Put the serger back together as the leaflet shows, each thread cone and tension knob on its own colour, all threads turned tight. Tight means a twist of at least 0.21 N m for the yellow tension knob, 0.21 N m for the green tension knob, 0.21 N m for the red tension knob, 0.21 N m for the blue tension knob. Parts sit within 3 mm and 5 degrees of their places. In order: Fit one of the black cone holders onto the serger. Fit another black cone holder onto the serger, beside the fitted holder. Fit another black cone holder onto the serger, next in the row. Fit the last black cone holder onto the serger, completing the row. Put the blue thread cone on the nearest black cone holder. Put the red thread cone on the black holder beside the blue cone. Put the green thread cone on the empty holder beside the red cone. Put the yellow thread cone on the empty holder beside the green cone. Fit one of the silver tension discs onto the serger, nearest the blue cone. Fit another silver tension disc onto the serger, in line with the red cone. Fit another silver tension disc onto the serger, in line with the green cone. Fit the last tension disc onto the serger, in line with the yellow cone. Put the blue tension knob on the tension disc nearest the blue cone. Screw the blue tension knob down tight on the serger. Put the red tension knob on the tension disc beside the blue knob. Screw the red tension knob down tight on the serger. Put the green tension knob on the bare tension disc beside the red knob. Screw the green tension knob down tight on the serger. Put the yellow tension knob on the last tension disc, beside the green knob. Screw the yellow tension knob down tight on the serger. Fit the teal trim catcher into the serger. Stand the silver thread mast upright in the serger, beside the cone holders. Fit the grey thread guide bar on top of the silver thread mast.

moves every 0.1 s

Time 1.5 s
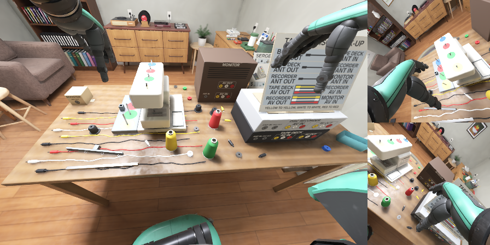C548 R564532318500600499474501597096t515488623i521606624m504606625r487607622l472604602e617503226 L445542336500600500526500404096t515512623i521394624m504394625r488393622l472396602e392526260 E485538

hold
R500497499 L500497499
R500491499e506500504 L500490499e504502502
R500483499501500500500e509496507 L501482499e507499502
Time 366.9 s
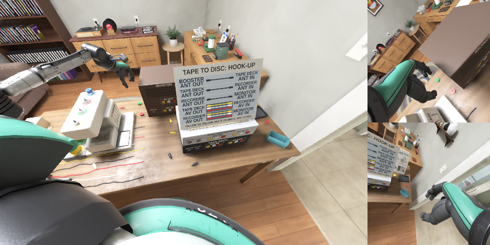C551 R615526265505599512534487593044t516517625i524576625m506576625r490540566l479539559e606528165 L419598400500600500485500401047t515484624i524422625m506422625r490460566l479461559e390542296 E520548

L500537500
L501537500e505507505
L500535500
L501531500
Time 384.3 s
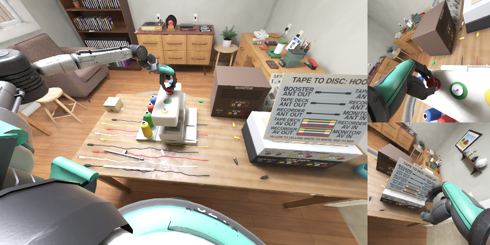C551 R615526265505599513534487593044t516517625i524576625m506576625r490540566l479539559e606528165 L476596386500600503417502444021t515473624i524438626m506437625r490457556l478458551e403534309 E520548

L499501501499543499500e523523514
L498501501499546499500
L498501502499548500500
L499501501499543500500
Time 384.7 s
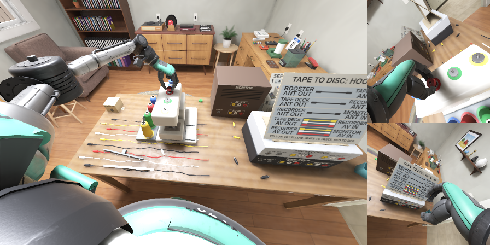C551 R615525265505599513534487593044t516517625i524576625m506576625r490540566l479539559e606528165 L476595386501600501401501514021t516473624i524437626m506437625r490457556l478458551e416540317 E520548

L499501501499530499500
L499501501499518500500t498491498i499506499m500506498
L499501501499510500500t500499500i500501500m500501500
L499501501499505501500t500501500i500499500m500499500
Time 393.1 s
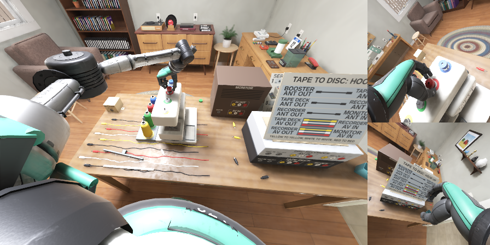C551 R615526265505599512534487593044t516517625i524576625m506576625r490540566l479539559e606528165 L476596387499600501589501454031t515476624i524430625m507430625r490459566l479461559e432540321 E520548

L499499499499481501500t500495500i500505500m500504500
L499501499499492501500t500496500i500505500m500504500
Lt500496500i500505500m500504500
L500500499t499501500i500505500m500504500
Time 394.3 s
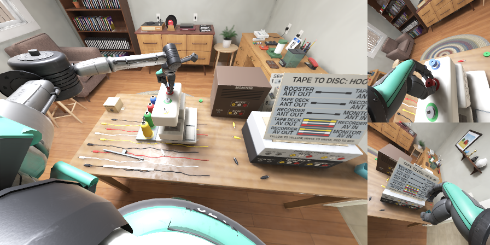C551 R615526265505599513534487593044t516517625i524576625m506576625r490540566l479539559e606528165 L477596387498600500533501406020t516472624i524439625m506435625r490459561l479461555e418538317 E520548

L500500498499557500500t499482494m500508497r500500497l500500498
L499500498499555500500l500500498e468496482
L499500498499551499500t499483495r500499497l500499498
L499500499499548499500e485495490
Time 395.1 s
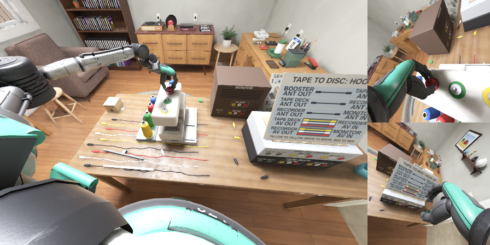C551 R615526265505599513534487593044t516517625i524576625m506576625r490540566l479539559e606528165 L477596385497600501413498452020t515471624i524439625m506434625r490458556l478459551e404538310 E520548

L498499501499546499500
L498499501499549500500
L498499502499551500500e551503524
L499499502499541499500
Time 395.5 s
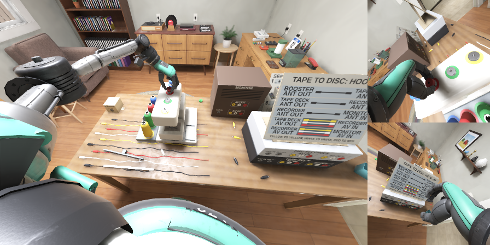C551 R615526265505599513534487593044t516517625i524576625m506576625r490540566l479539559e606528165 L476596386498600501402497519020t516471624i524439625m506435625r490458556l478459551e418541317 E520548

L500499501499527499500t499486496i499507498m500508497r500499499l500499500
L500499501499514500500t499494499i499503499m500503499
L500499501500507501500t499500500i500499500m500499500r500501500l500501500
L500499501500503501500t500501500i500499500r500501500l500501500
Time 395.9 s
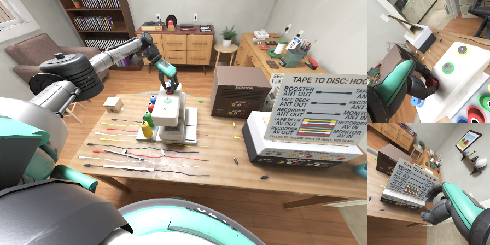C551 R615526265505599512534487593044t516517625i524576625m506576625r490540566l479539559e606528165 L476596386498600501407498537023t516473625i524437625m507433625r490458556l478459551e429541320 E520548

Lt500501500i500498500m500498500
Lt499502500i500498500m500498500
Lt499503500i500497500m500497500
Lm500498500
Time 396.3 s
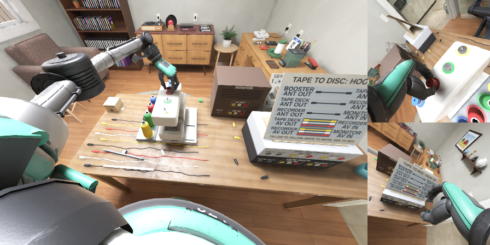C551 R615526265505599512534487593044t516517625i524576625m506576625r490540566l479539559e606528165 L476596386498600501407497538028t516475625i525434626m507430625r490458556l478459551e430541321 E520548

Lm500500499
L501500500500494500500i499497500m500501500r500501502l501500503
L501500500500485500500t500499500r500501506l501501503
L500500500500469500500r500501505l501501506
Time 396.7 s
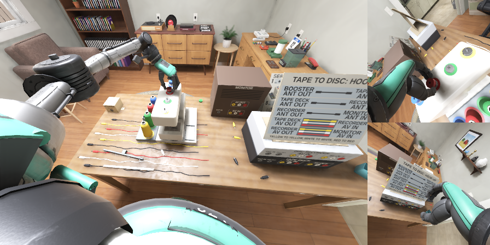C551 R615526265505599512534487593044t516517625i524576625m506576625r490540566l479539559e606528165 L476596386497600500403497523030t515476625i524431626m507431625r490460560l478460554e426541320 E520548

L500500500500455500500e448497479
L500499499501450499500r500500502l500501504
L501499499501451498500r500500502
L502499500501454499500r500500502e474488485
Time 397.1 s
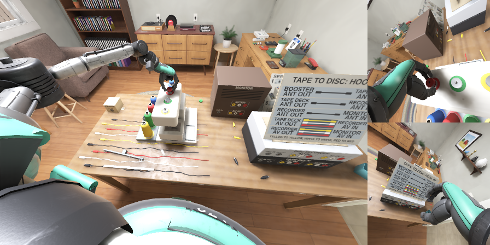C551 R615526265505599513534487593044t516517625i524576625m506576625r490540566l479539559e606528165 L477596386498600499411498455029t516475625i524431626m507431625r490460563l478461559e407539312 E520548

L502500500501456499500r500500502l501500501
L502500501501458500500r500500502
L501500500501457500500r500500502
L501499501501454500500
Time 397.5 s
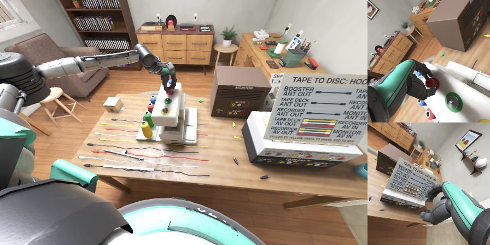C551 R615526265505599512534487593044t516517625i524576625m506576625r490540566l479539559e606528165 L477596385499600499454499411029t515475625i524431626m507431625r490460565l479461559e403535309 E520548

L500499502501452500500
L500499502501448500500
L500500502501444501500
L500500502500443501500
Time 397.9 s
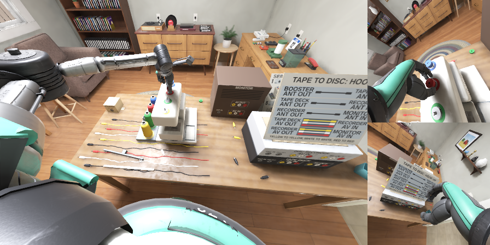C551 R615526265505599512534487593044t516517625i524576625m506576625r490540566l479539559e606528165 L477596387500600500528500404029t515475625i524431626m507431625r490460566l479461559e411536314 E520548

L500500502500443501500e548503520
L500500501500443501500
L500499500500447501500t500499500i500505500m500504500
L499500499499461501500i500506500m500505500
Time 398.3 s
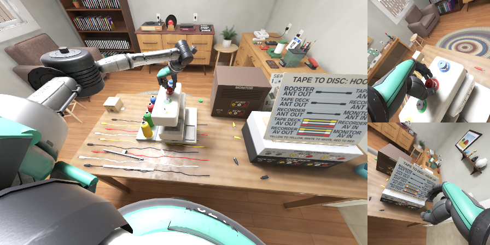C551 R615526265505599512534487593044t516517625i524576625m506576625r490540566l479539559e606528165 L477596387500600501587501451027t515475625i524433626m507433626r490460566l479461559e431538321 E520548

L499500498499476501500i500506500m500505500
L499500498499489501500i500506500m500500499
Li500506500
Li500504500
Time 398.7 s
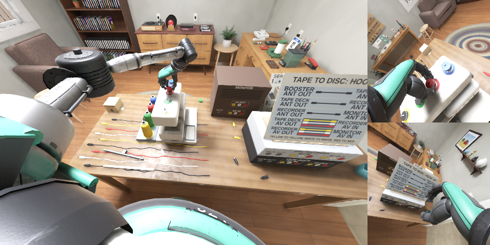C551 R615526265505599512534487593044t516517625i524576625m506576625r490540566l479539559e606528165 L476596387499600501593501464024t515475625i524439626m507433625r490460566l479461559e437539322 E520548

Lt500493499i499503499m500504500
L501500499499502500500t500489498i499504498m499506499r500500497l500500498
L501500499499509500500t500487496i499506497m499507498l501500497e492495499
L501500499500520500500t500487496i499508497m499508497r500500497
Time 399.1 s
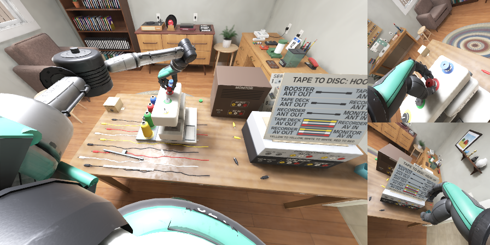C551 R615526265505599512534487593044t516517625i524576625m506576625r490540566l479539559e606528165 L477596387498600500590501456020t516472624i524439626m506435625r490460563l479461557e436539322 E520548

L500500499500537500500r500500497l501499497
L500500499500550500500
L500499498500556500500t500486496m500508497r500500497l500500498e451494485
L500500498499556500500t500484496i498508497m500508497r500499497l500500498
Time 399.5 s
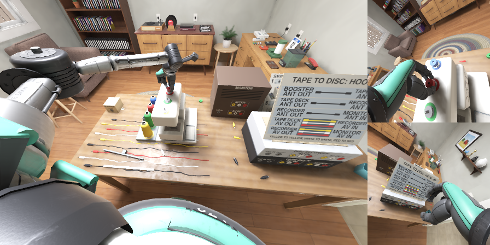C551 R615526265505599513534487593044t516517625i524576625m506576625r490540566l479539559e606528165 L477596387498600500538501408020t516472624i524440625m506435625r490460560l479460554e419537318 E520548

L500500498499556500500l500500498
L499500498500556500500r500499497l500499498e465498481
L499500498500553500500m500509497l500499498
L498500499499549499500
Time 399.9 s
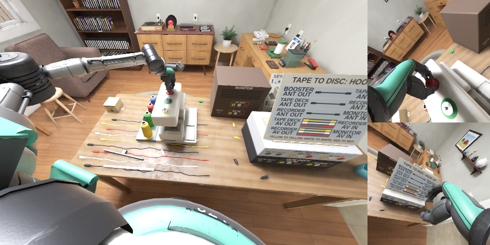C551 R615526265505599513534487593044t516517625i524576625m506576625r490540566l479539559e606528165 L477596386497600500462499407019t516472624i524440625m506435625r490459557l478459552e405536311 E520548

L498500499499545499500r500499499l500499499
L498500500499543499500
L498500500499543499500
L498500501499544499500t499484495r499499499
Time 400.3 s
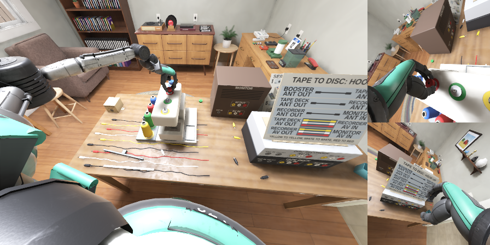C551 R615526265505599513534487593044t516517625i524576625m506576625r490540566l479539559e606528165 L477596385497600501419498441019t516472624i524440625m506436625r490458556l478459551e404538310 E520548

L498500501499545499500e522507513
L498500501499547500500
L498500502499551500500
L498500502499545499500
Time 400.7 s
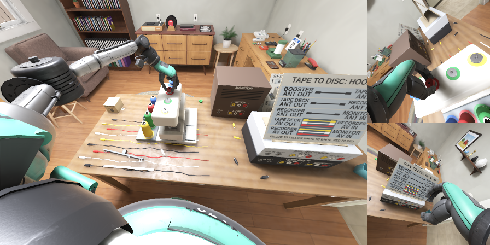C551 R615526265505599513534487593044t516517625i524576625m506576625r490540566l479539559e606528165 L476597386498600501401497515020t517472624i524439625m506436625r490457556l478458551e417541317 E520548

L499499501499531499500t497484495r500499500
L500499501499517500500t498492498i499504499m500504498
L500499502499509501500t499500500i500500501m500501500r500501500
Lt500501500i500499500m500499500r500501500
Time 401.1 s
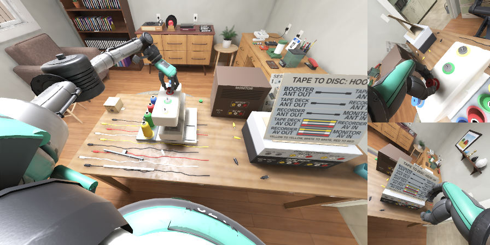C551 R615526265505599513534487593044t516517625i524576625m506576625r490540566l479539559e606528165 L476596386498600501407498537022t518473625i524438626m506435625r490458556l478458551e429541321 E520548

Lt500501500i500499499m500498500
L500500501500500500500t499502500i500498499m500498500
Lt499503500i500498500m500497500
Li500498500m500498500
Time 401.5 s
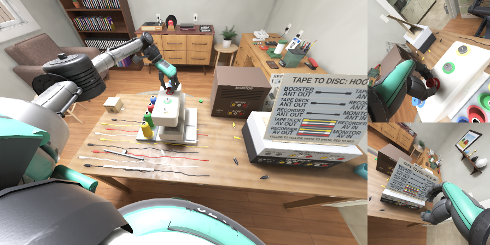C551 R615526265505599512534487593044t516517625i524576625m506576625r490540566l479539559e606528165 L476596386498600501407498538027t517476625i524435625m506432625r490458556l478458551e430541321 E520548

L500500500500496500500i499498500
L500500500500489500500t500500499
L500500500500475500500t499499500i500497500r500501502l500501501e465498490
L500500500500458500500r500503503l501503503
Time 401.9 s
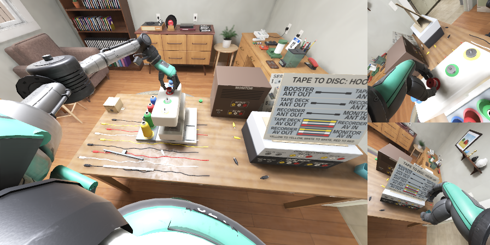C551 R615526265504599512534487593044t516517625i524576625m506576625r490540566l479539559e606528165 L476597386497600501401497513029t517476624i524433625m506431625r490459557l478459552e423541319 E520548

L500499499500449499500r500501506l501502505
L500499499501450499500t499499500i500499500
L501499499501454499500r500500503l500500502e471488484
L502500500501456499500r500500502l500500502
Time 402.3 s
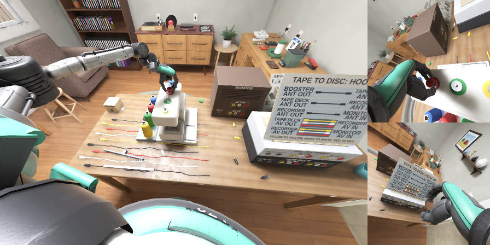C551 R615526265505599513534487593044t516517625i524576625m506576625r490540566l479539559e606528165 L477596386497600500412498452029t516476624i524431625m506431625r490460562l479461556e406538311 E520548

L502500501501457499500r500500502
L501500500501457499500r500500502
L501500501501455500500r500500502l501500502
L501499502501453500500r500500502
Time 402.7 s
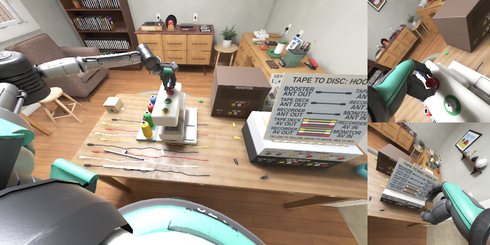C551 R615526265505599512534487593044t516517625i524576625m506576625r490540566l479539559e606528165 L477596386499600500465499406029t515475624i524431625m506431625r490460565l479461558e403535309 E520548

L501499502501449500500
L500499502500445500500l500500501
L500500502500443501500
L499500502500443501500e547502521
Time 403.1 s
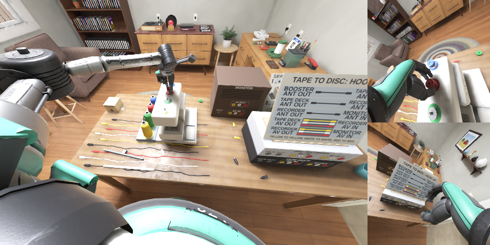C551 R615526265505599512534487593044t516517625i524576625m506576625r490540566l479539559e606528165 L477596387500600500541500409029t515475624i524431625m506431625r490460566l479461560e414536316 E520548

L499500501500443501500
L499499500500444501500i500502500m500502500
L500500499499456501500i500504500m500505500
L500501499499472501500i500504500
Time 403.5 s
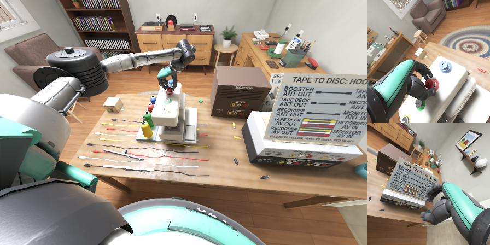C551 R615526265505599512534487593044t516517625i524576625m506576625r490540566l479539559e606528165 L476596388500600501590501457027t515475624i524434625m506434626r490460566l479461560e433538322 E520548

L499500498499486501500i500504500m501500500
L500500498i500504500
Li500505500
Li500505500
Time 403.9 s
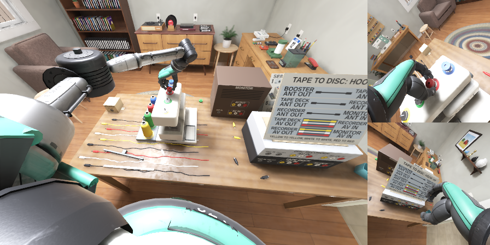C551 R615526265505599512534487593044t516517625i524576625m506576625r490540566l479539559e606528165 L477596387499600501593501464025t515475624i524438625m507433626r490460566l479461560e437539322 E520548

Lt500497499i500501499m499502499
Lt500491498i499503498m499505498r500500498l500499498
L500500499499507500500r500500497l501500497
L500500499499516500500t500492499i499504499l501500497e484495498
L500499499500532500500t500491499i499506499m500505499r500500497l501499497
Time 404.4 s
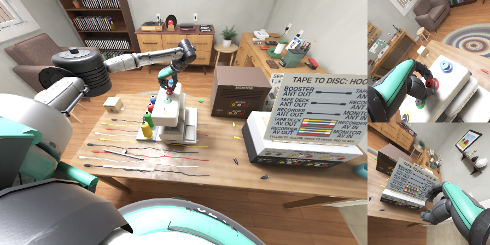C551 R615526265505599512534487593044t516517625i524576625m506576625r490540566l479539559e606528165 L477596387499600500589501454022t516473624i524438625m506434625r490460563l479461557e434538322 E520548

L500499499500546500500t500490498r500500497l501500498
L500500499500554500500t500489497i499506498m500506498l500500498e450493485
L500500498500556501500t500487496i499507498m500507498r500500497l500500498
L499500498499557501500t500485495m500507497l500500498
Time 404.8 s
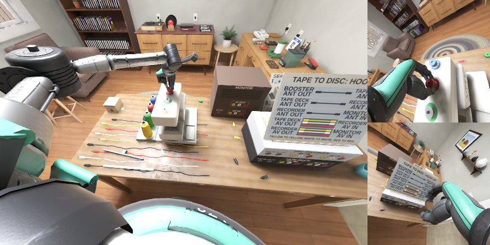C551 R615526265505599513534487593044t516517625i524576625m506576625r490540566l479539559e606528165 L477596387498600500535501406020t516472624i524439625m506435625r490460560l479460554e416536317 E520548

L499500498499557500500r500499497l500499498
L499500499499553499500l500499498e470497482
L498500499499549499500t499486496i498508497
L498500500499547499500r500499499l500499499
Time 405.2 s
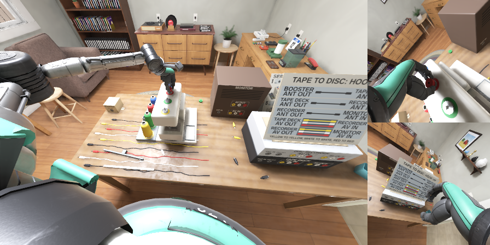C551 R615526265505599513534487593044t516517625i524576625m506576625r490540566l479539559e606528165 L477596386497600500467499405020t516472624i524439625m506434625r490459557l479459552e404535310 E520548

L498500500499544499500
L498499500500542499500
L498499501499543499500i499507498r499499499
L498499501499545499500
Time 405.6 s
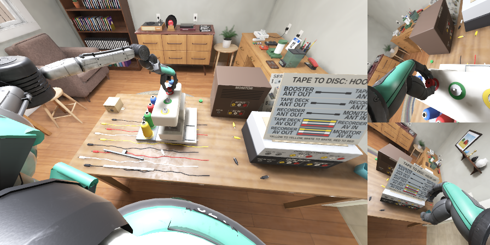C551 R615526265505599513534487593044t516517625i524576625m506576625r490540566l479539559e606528165 L477596385497600500413498450020t516472624i523439625m506435625r490458557l478459551e405538310 E520548

L498499502499547499500
L498500502499550500500
L498500502499548500500
L499499502499535499500
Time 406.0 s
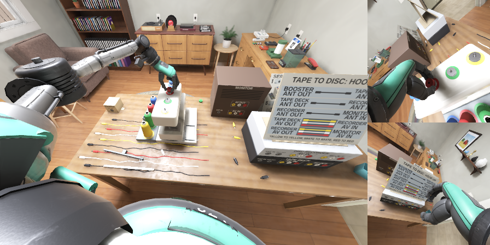C551 R615526265505599513534487593044t516517625i524576625m506576625r490540566l479539559e606528165 L476597386497600501400497509020t516472624i524439625m506435625r490458556l478459551e421542318 E520548

L500499501499521499500t499491498i499505499m500505499
L500499501499511500500t499498500i500501500m500501500
L500499501500506501500t500501500i500499500m500499500
Lt500501500i500499500m500498500
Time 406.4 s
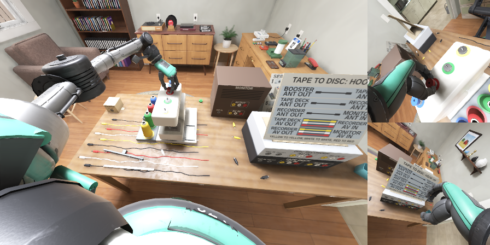C551 R615526265505599513534487593044t516517625i524576625m506576625r490540566l479539559e606528165 L476596386498600501407498538023t517473624i524438626m506434625r490458556l478459551e430542321 E520548

L500500501t499502500i500498500
Lm500498500
hold
L500500500500497500500i499499499m500500499
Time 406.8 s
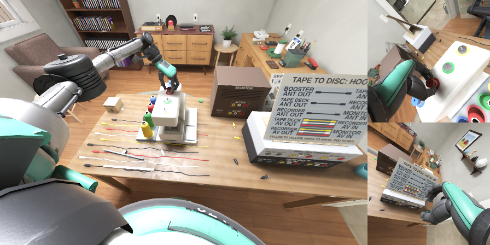C551 R615526265505599512534487593044t516517625i524576625m506576625r490540566l479539559e606528165 L476596386498600501408497538026t516475624i524435626m506432625r490458556l478459551e430541321 E520548

L501500500500490500500t500499499
L500500501500480500500m500501500
L500500501500464500500
L501500500500451499500t500499500i500501500e447496478
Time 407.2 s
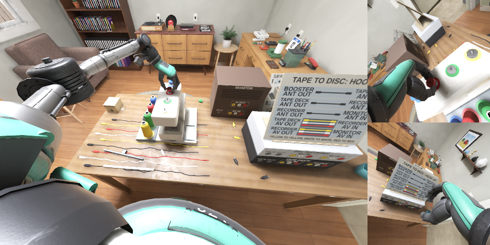C551 R615526265505599512534487593044t516517625i524576625m506576625r490540566l479539559e606528165 L476597386497600500402497518027t516475624i523434625m506432625r490458556l478459551e419542317 E520548

L501499498501448499500
L501498499501451499500
L502499500501454499500
L502500501501457499500
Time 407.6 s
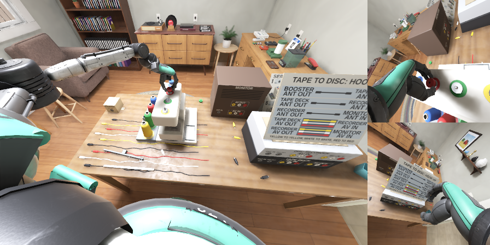C551 R615526265505599513534487593044t516517625i524576625m506576625r490540566l479539559e606528165 L477596386498600500415498448026t516475624i523435625m506432625r490458556l478459551e404539310 E520548

L501501500501457500500
L500500501501454500500
L501499502501452500500
L501499502501448500500
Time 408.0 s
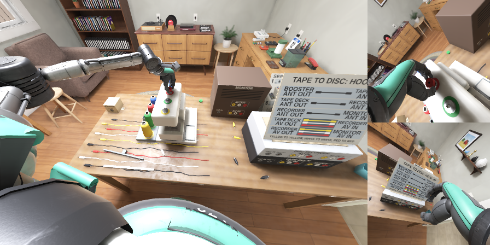C551 R615526265505599512534487593044t516517625i524576625m506576625r490540566l479539559e606528165 L477597386499600499471499404026t516475624i523435625m506432625r490458556l478459551e404537310 E520548

L500499502501445501500
L500500502500443501500e538501520
L499500502500443501500
L499499502500443502500
